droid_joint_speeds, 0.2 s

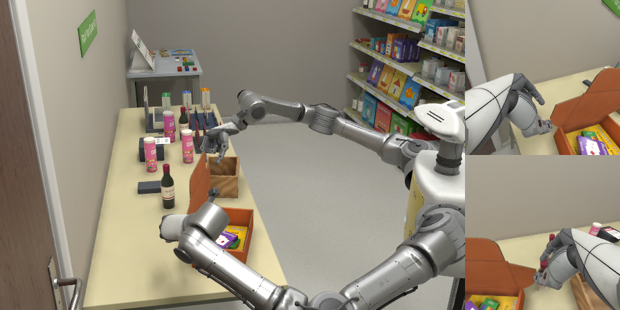R joints 83 54 -53 73 -100 62 -121, 782 -125 224, 10 54 -84, 98 -18 0, 16, tips 15 28 134, 16 73 135, 7 47 81, -11 43 71. L joints 56 57 -22 71 -90 64 -148, 758 266 185, 5 -71 -71, -100 -7 0, 23, tips 14 -23 134, 17 -77 136, 7 -47 81, -11 -44 71. Torso joints 537. Base. Camera 373 1322 907, 21 -89 -41, -98 -22 -1

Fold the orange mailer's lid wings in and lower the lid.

[-0.03, -0.10, -0.07, 0.08, -0.14, -0.07, 0.19, 0.92, 0.003, 0.013, -0.003, 0.003, -0.013, -0.002, 0.000, 0.000, 0.000, 0.000, 0.000, 0.000, 0.07, -0.08, -0.09, 0.12, -0.13, -0.06, 0.22, 0.84, 0.003, -0.010, 0.003, 0.000, 0.008, 0.000, 0.000, 0.000, 0.000, 0.000, 0.000, 0.000, 0.000, 0.000, 0.000, 0.00]
